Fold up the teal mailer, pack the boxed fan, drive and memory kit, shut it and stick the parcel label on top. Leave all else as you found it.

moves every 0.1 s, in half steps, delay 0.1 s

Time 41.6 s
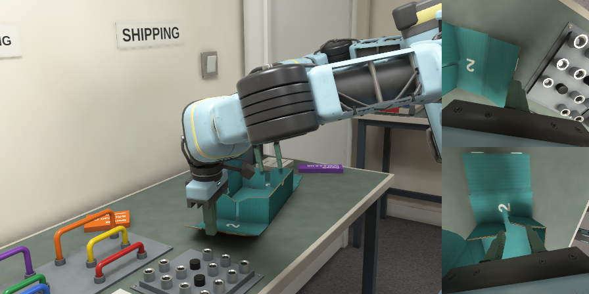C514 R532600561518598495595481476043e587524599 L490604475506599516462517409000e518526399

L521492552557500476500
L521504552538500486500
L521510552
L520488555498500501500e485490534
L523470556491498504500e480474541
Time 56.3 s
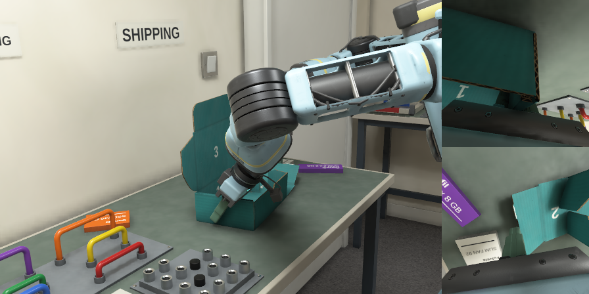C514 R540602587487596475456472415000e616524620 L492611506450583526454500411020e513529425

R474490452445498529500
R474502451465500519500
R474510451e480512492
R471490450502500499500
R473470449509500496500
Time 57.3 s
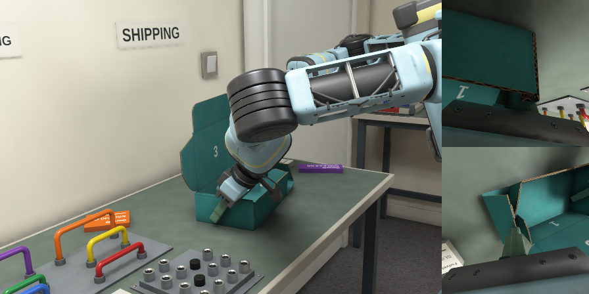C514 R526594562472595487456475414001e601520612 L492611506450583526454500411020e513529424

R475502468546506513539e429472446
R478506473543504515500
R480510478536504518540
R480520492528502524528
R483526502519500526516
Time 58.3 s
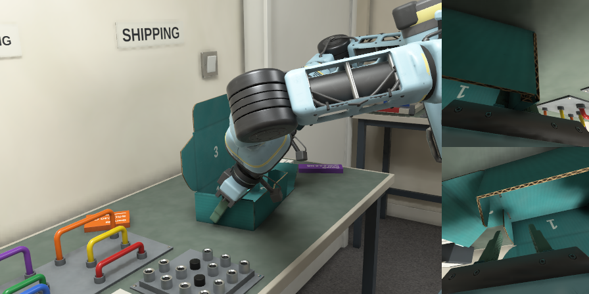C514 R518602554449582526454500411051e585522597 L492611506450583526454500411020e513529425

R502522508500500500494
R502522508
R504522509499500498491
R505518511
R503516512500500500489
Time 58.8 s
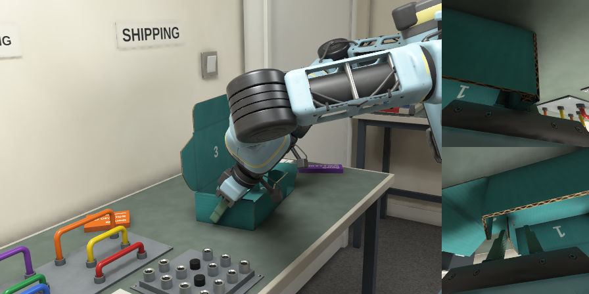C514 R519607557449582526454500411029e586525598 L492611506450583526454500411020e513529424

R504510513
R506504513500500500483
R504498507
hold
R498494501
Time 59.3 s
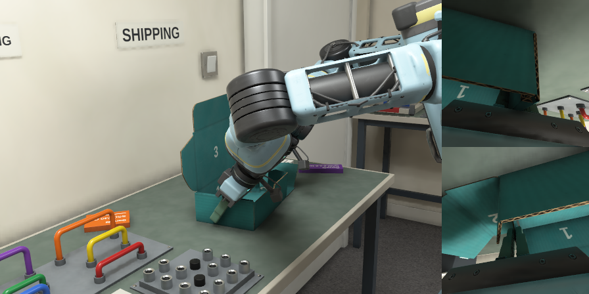C514 R520608559449582526454500411006e587526600 L492611506450583526454500411020e513529424

R500492500
hold
hold
hold
R502466499497500495500e502468504
R509432500494500487500e508442512
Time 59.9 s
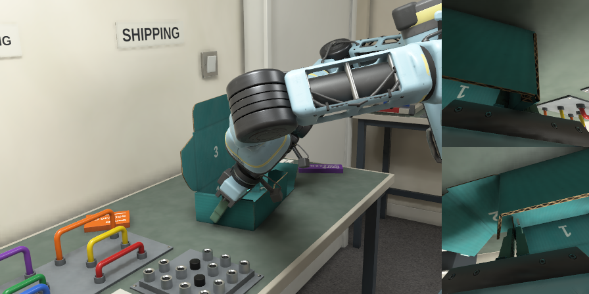C514 R521604559451583526454500411006e588523601 L492611506450583526454500411020e513529424

R524428508489500483500e523440524
R545452518486500476494
R559480529486500471500
R566512530485500469500
R546548522489500477500
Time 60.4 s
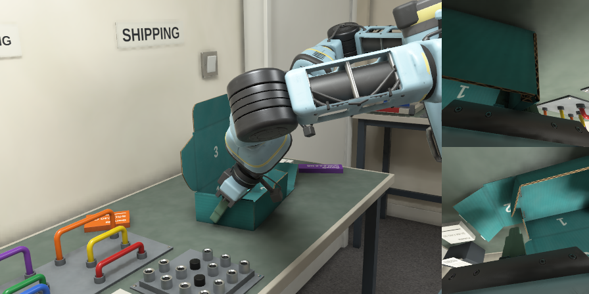C514 R533594564471594515454500411000e597513609 L492611506450583526454500411020e513529425

R519568506493500486500e498532501
R491552473496500493500e471526477
R471520445e454516460
R466502439e452508457
R471504445e458508460
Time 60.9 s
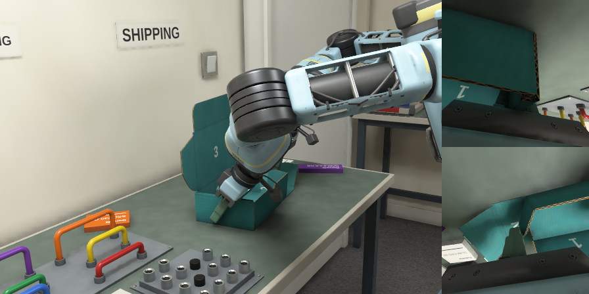C514 R532604558477597512454500411000e590519603 L492611506450583526454500411020e513529425

R479500461
R490498485
R510486533498500496500
R528472580494500492500
R535462599486500485500e575472566 L500512500
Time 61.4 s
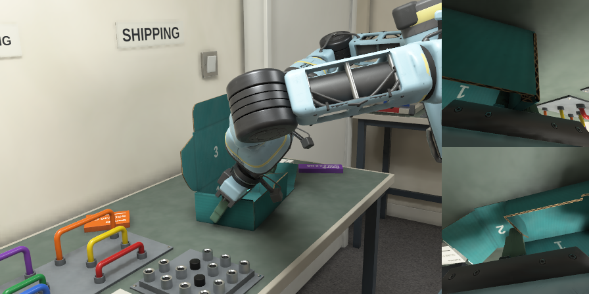C514 R532601559480597510454500411000e592517605 L492611506450583526454500411020e513529425

R534460597479498479500e572474556
R529466595472498480500
R528482593469498486500
R526512590463498502500
R524536582461498515500
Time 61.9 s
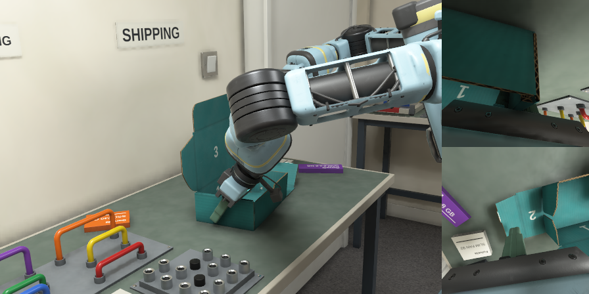C514 R539594582493599487455485412000e614518619 L492611506450583526454500411020e513529425

R516530550475498512500
R503510516
hold
hold
hold
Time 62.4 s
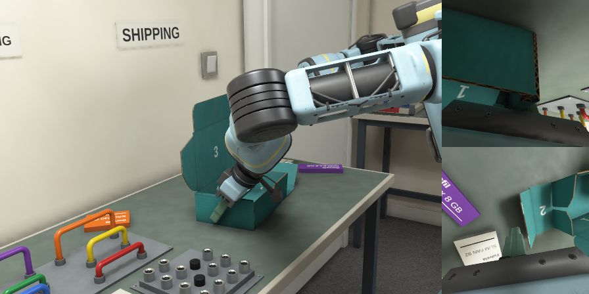C514 R542599591486595472457469415000e621522622 L492611506450583526454500411020e513529424

hold
R496524497482500509500
R495546494467500519500e524544504
R496556495460500522500e527556500
R491544491463498520500
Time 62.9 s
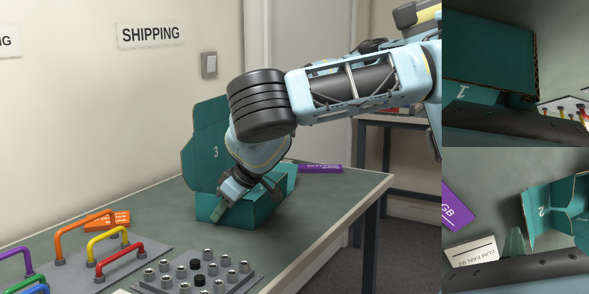C514 R542605590479588457460452422000e625530622 L492611506450583526454500411020e513529424

R477510462
R464474431500500500500
R467464436513500494500
R479474457519500489500e455460491
R482472462520500490500
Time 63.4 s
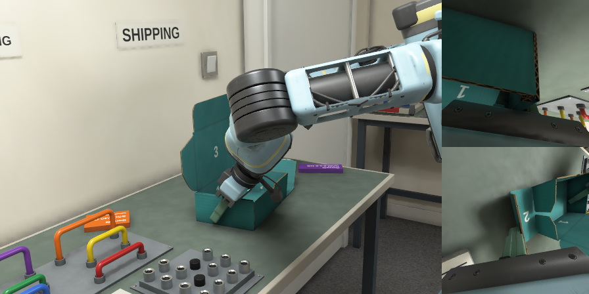C514 R535603577477585453462448424000e618529620 L492611506450583526454500411020e513529425

R476464456517502494500
R471462450522506500500
R467464447531508505500
R466474448539510507500
R467486451545510509512e425448452
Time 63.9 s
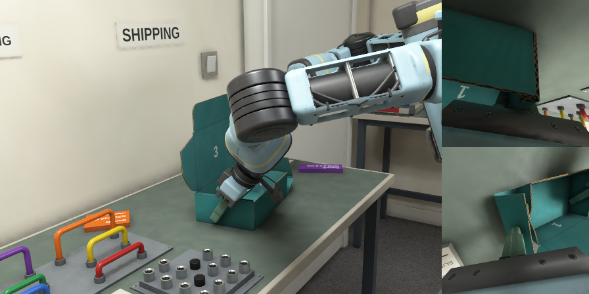C514 R528595566475593475458466416000e604516614 L492611506450583526454500411020e513529425

R472496460546508511500
R476504469546506511536
R481510474541506516500
R480512478536504518540
R480520490528502524528
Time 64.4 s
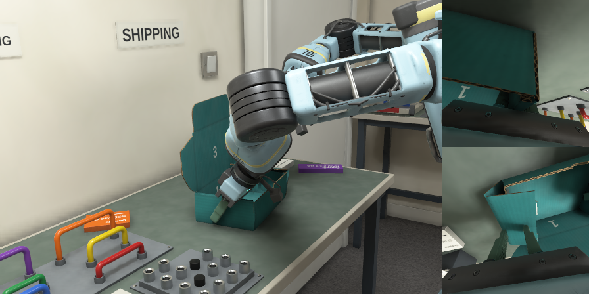C514 R522594556462591515455496411046e587511600 L492611506450583526454500411020e513529425

R480526501519502526516e481520480
R486524498509500518500e486518485
R488520490504500507486
R495522494
R499524503499500498489
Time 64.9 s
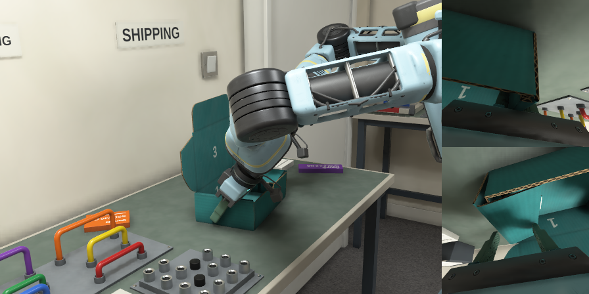C514 R518599554448582526455500411056e583515595 L492611506450583526454500411020e513529425

R501526506499500498500
R502526508500500500494
R503526510
R505524511501500497491
R504520513
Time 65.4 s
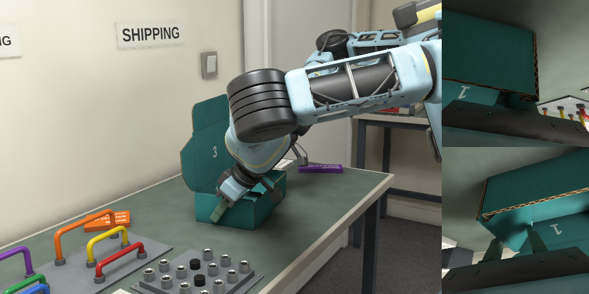C514 R519606555448582525455499411039e583520596 L492611506450583526454500411020e513529425

R505516515500500500488
R505512515
R506504517502502499483
R506504517
R503502516
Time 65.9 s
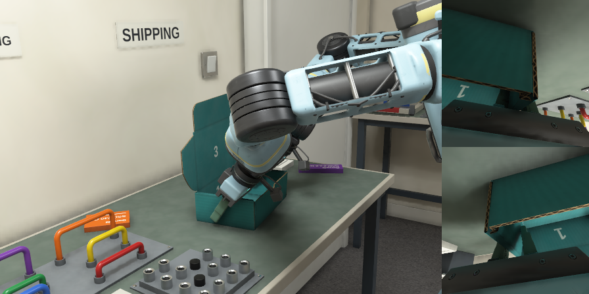C514 R520608557448582524455498410021e585521598 L492611507450583526454500411020e513529425

R502498513e496488497
R501496511
R500498509
hold
R499500507
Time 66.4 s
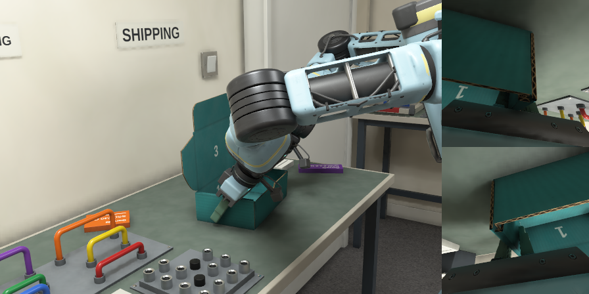C514 R520607558448582524455498411014e585519598 L492611507450583526454500411020e513529425

hold
hold
hold
R499496507
R499492507
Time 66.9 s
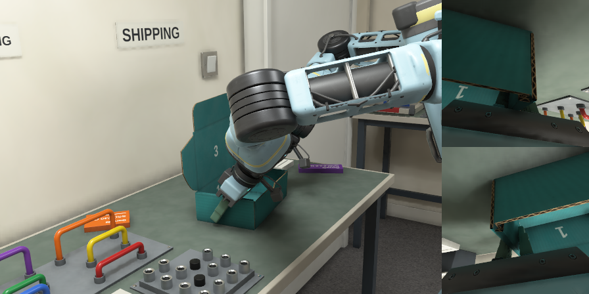C514 R520606558448582525455499411013e585519598 L492611507450583526454500411021e513529425

hold
hold
hold
R497504504500500496500
R496510502497500490510
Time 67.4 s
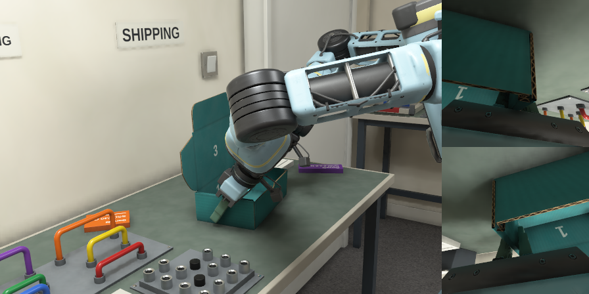C514 R520606558449582525455499411012e585519598 L492611506450583526454500411020e513529425

R496518502496500487507
R497526499495500485500
R497528499495502485500
R500534500496502487500
R502534504
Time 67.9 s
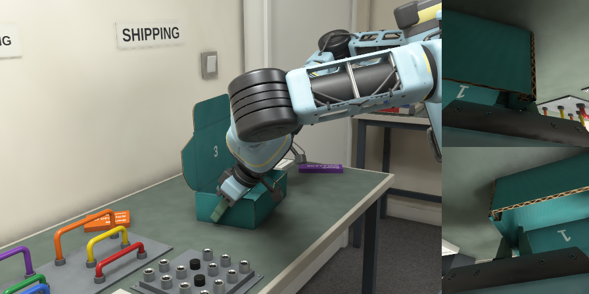C514 R520611558459589521455500411020e584520597 L492611507450582526454500411020e513529425

R498512510499500498500
R504498513e504490505
R505496515
R502498513
R500502509502502499493
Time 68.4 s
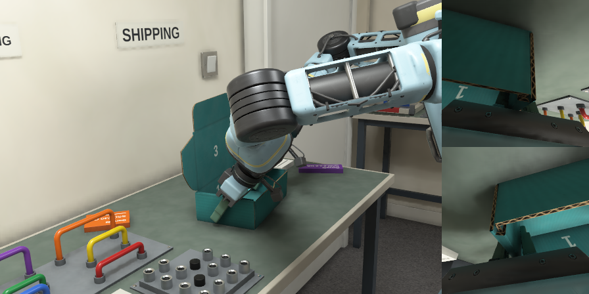C514 R521612559459589519455499411019e585520598 L492611507450583526454500411021e513529425

R498500505
R498500505504502498494
R497500504
R496500502502500499500
hold
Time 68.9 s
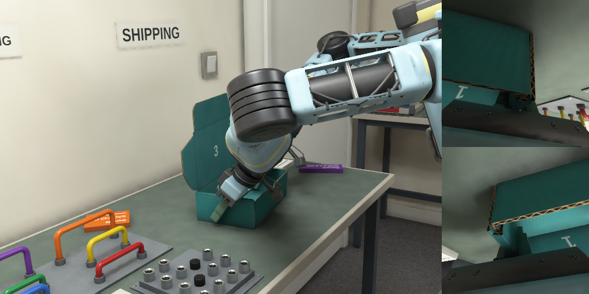C514 R520612559460589520455500411010e584520597 L492611507450583526455500411020e513529425

hold
R498500501502502499497
hold
R498500501500500500500
hold
hold
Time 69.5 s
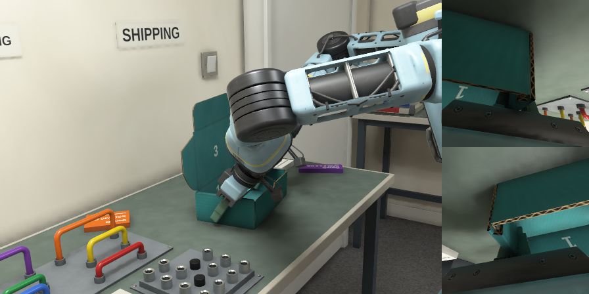C514 R520612559460589521455501411009e584520597 L492611507450583526455500411020e513529425

hold
R498498501507502514500
R500500500512502525500
R499510498508500521500
R497522499
R499530498
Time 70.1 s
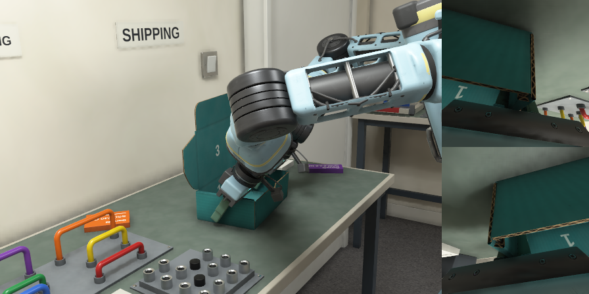C514 R520612559450583526455500411009e585522597 L492611507450582526454500411020e513529425

R501536497
hold
hold
hold
R501534497501498502524
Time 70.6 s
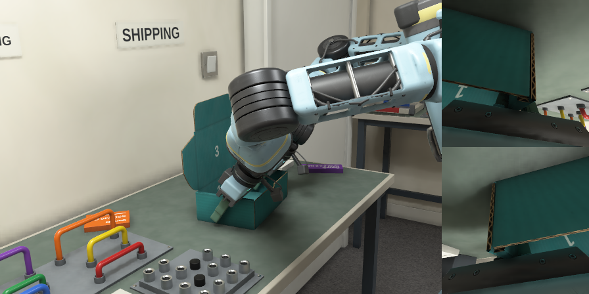C514 R520612559450583526454500411009e585523597 L492611507450583526454500411020e513529425

hold
hold
hold
R501530502507500505500
R504528507518500500500e481512476
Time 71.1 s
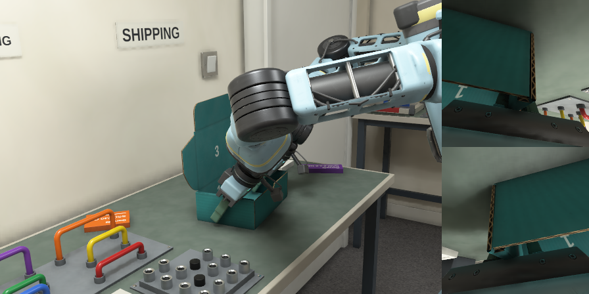C514 R520613559451584524455500411033e585523597 L492611507450583526454500411021e513529425

R505526511526500494500e472506465
R504524509521500497500
hold
R501514502
R501506502
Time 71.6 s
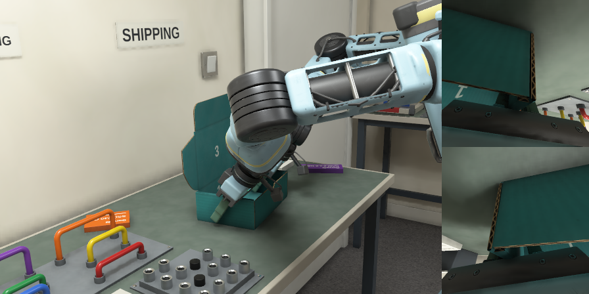C514 R521612560456584532456511411033e582521594 L492611507450583526454500411021e513529425

R501504502
R500506500
R502508499504500505500
hold
hold
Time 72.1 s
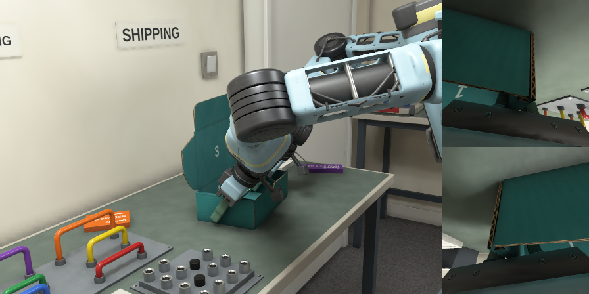C514 R521612561454582534455512411033e582521594 L492611507450583526454500411021e513529425

R506460490494500505500 L506460495497500504500e497474495
R512410483485500510500 L515408490495498504513e494442487
R518380487487500511500e536424538 L521376488e497428470
R537392493490500503500e539428534 L527390469502500499500e504438449
R564424513488498488500e556440546 L521428430498500487500e513448418
